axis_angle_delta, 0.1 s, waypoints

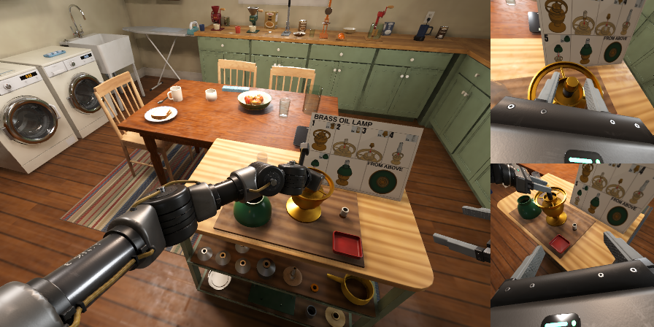R 442 -470 286, 74 40 -54, 55 -83 14, 110. L 694 -211 203, 68 -51 -53, -60 -80 0, 45. Camera 135 2 725, 76 2 -65, 2 -100 0

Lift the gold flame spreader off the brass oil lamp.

right position: 0.0 0.0 0.0
left position: 0.0 0.1 0.1; rotation: -0.17 -0.26 0.95 0.5; gripper: 1.8
